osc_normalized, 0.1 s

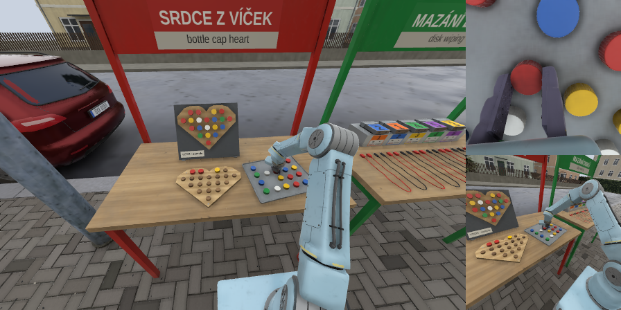R 653 -154 24, 23 -25 -94, -71 -70 1, 31. Base. Camera 26 176 658, 78 -8 -62, -10 -100 0

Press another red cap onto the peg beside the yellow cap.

[0.000, 0.000, 0.000, 0.000, 0.000, 0.000, 0.96, 0.000, 0.000, 0.000]
